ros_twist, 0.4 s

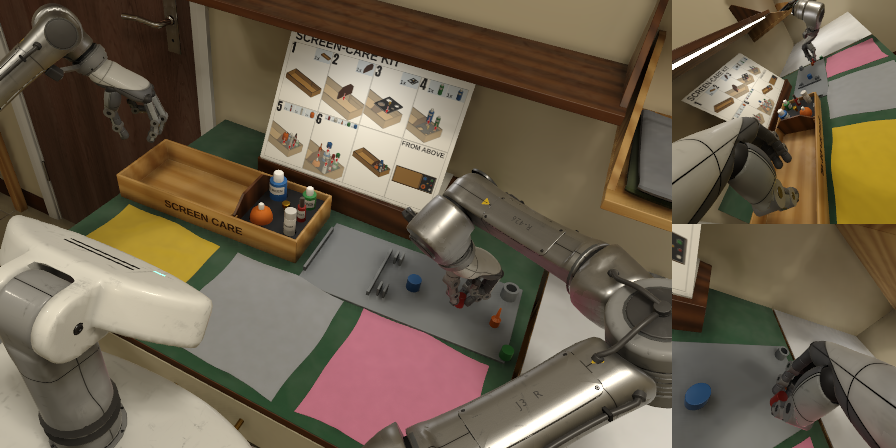R 612 -291 73, 0 0 -100, 70 -71 0, 7, tips 16 37 135, 27 61 136, 6 60 135, -11 45 61. L 621 410 190, -1 0 -100, -50 86 0, 35, tips 14 -25 134, 25 -76 135, 7 -76 135, -11 -43 71. Base. Camera -114 -281 800, 72 24 -65, 39 -92 9

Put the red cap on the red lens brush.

right_twist: {linear: {x: 0.028, y: 0.124, z: 0.081}, angular: {x: 0.00, y: 0.00, z: -0.03}}
right_gripper: {position: 0.000}
right_thumb: {thumb_x: 0.000, thumb_y: 0.002, thumb_z: -0.003}
right_index: {index_x: 0.000, index_y: 0.000, index_z: 0.000}
right_middle: {middle_x: 0.000, middle_y: 0.000, middle_z: 0.000}
right_ring: {ring_x: 0.000, ring_y: 0.000, ring_z: 0.000}
left_twist: {linear: {x: 0.000, y: 0.000, z: 0.000}, angular: {x: 0.00, y: 0.00, z: 0.00}}
left_gripper: {position: 0.035}
left_thumb: {thumb_x: 0.000, thumb_y: 0.000, thumb_z: 0.000}
left_index: {index_x: 0.000, index_y: 0.000, index_z: 0.000}
left_middle: {middle_x: 0.000, middle_y: 0.000, middle_z: 0.000}
left_ring: {ring_x: 0.000, ring_y: 0.000, ring_z: 0.000}
cmd_vel: {linear: {x: 0.000, y: 0.000}, angular: {z: 0.000}}
